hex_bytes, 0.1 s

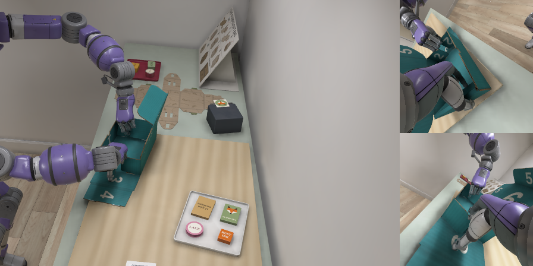R -186 986 1144, 4 96 28, 12 -28 95, 29, tips 19 -2 125, 22 44 64, 5 40 64, -10 40 62. L -167 979 1361, 27 92 27, 6 -30 95, 22, tips 15 -20 124, 15 -71 125, 6 -43 66, -10 -42 59. Base. Camera 1038, 6 58 81, 99 -10 0

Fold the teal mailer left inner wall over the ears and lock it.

800800800800800800B958008008007E87E77F28008008008078097F2800800800800800800EAF80280C8098067EB8088007F37FF800800800800800800
